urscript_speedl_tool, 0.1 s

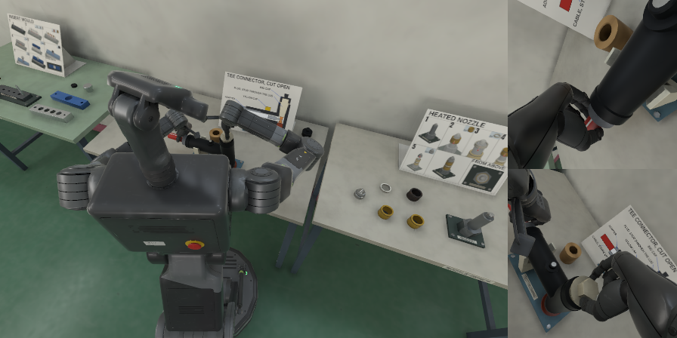R -93 761 783, 0 100 -1, -17 1 99, 18, tips 17 25 124, 17 70 125, 7 45 63, -10 43 56, -22 41 51. L -335 883 870, -46 89 -1, -36 -20 -91, 23, tips 15 -27 124, 21 -65 126, 4 -66 125, -13 -61 121, -27 -62 110. Base. Camera 996, 2 79 61, 100 -3 0

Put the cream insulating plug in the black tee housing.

speedl(in_tool([-0.001, 0.003, 0.017, 0.00, 0.00, 0.00]), a=5) # right
rq_move(246) # right
set_thumb([0.000, 0.000, 0.000]) # right
set_index([0.000, 0.000, 0.000]) # right
set_middle([0.000, 0.000, 0.000]) # right
set_ring([0.000, 0.000, 0.000]) # right
set_little([0.000, 0.000, 0.000]) # right
speedl(in_tool([0.000, 0.000, 0.000, 0.00, 0.00, 0.00]), a=5) # left
rq_move(232) # left
set_thumb([0.000, 0.000, 0.000]) # left
set_index([0.000, 0.000, 0.000]) # left
set_middle([0.000, 0.000, 0.000]) # left
set_ring([0.000, 0.000, 0.000]) # left
set_little([0.000, 0.000, 0.000]) # left
set_base([0.000, 0.000, 0.00])
